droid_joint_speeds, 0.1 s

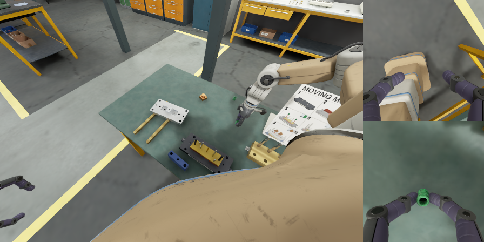R joints 85 69 -121 95 -54 -5 -20, 303 -488 39, 1 0 -100, -71 71 -1, 13, tips 0 -15 145, 0 14 146. L joints 113 70 -122 122 -77 1 -50, 289 416 172, 0 0 -100, 98 -18 0, 58, tips 0 38 145, 0 -37 146. Torso joints 614. Base. Head -24 56. Camera 80 -30 631, 51 -23 -83, -41 -91 0

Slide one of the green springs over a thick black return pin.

[0.29, -0.22, -0.03, 0.77, -0.32, -0.27, 0.91, 1.00, 0.000, -0.011, 0.005, 0.000, 0.000, 0.000, 0.00, 0.00, 0.00, 0.00, 0.00, 0.01, 0.00, 0.54, 0.000, 0.000, 0.000, 0.000, 0.000, 0.000, -0.002, 0.000, 0.000, 0.00, 0.00, 0.00]
